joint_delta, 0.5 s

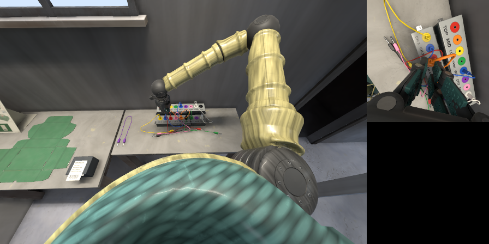R joints 109 46 51 121 76 65 -129, 652 -212 199, 18 -10 -98, 42 -89 16, 13. Torso joints 818. Base. Head -30 54. Camera 113 -38 837, 50 -29 -81, -51 -86 0

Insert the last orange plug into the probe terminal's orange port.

R447573527427372353566487 T502 E501499
